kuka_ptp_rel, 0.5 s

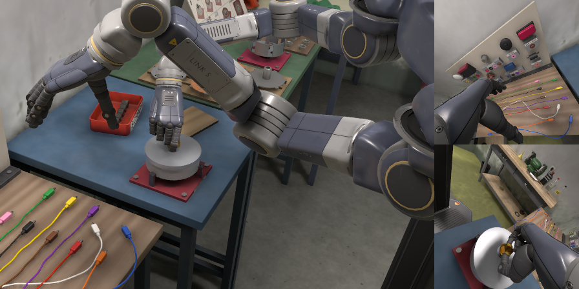R joints 56 75 -97 75 115 -74 -86, 468 -229 92, 0 0 -100, -15 99 0, 9, tips 18 30 106, 18 64 107, 6 44 68, -10 40 60, -21 40 54. L joints -44 75 40 81 -48 -98 -13, 590 66 337, 0 0 -100, -100 0 0, 96, tips 15 12 123, 21 -106 124, 4 -106 125, -13 -107 122, -28 -104 102. Torso joints 622. Base. Camera 351 742 803, 1 -81 -58, -99 -8 9

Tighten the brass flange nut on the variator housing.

R: PTP_REL {A1 10.81, A2 8.09, A3 -13.23, A4 21.51, A5 -19.10, A6 35.16, A7 58.02}
R: GRIP(0.0)
R: SET_middle({middle_x 0.0, middle_y 1.1, middle_z -4.5})
R: SET_ring({ring_x 0.1, ring_y 1.0, ring_z -2.3})
R: SET_little({little_x -0.5, little_y 1.7, little_z -2.3})
L: PTP_REL {A1 0.09, A2 -0.07, A3 0.09, A4 -0.13, A5 0.09, A6 0.14, A7 0.02}
